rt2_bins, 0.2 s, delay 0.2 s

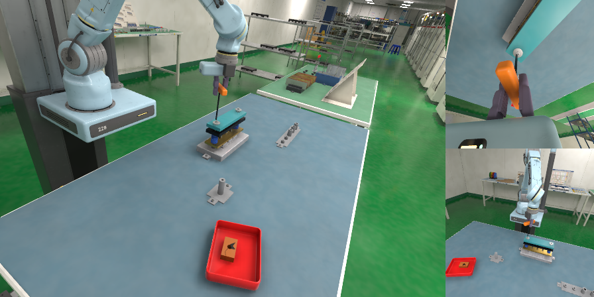R 521 166 237, 0 -1 -100, 61 79 -1, 17. Base. Camera 901 -495 486, -40 76 -52, 84 53 13

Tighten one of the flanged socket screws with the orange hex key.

0 125 128 128 126 128 215 255 128 128 128
